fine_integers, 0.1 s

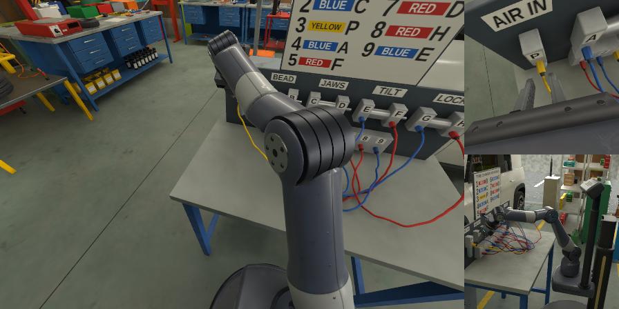R 613 339 210, 57 -2 -82, -2 -100 1, 27. Base. Camera 18 178 531, 66 20 -73, 29 -96 0
61317,33894,21008,29836,-307,9403,2722,0,0,0

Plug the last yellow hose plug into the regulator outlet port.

57336,33887,23645,29835,-321,9362,4775,1,0,0
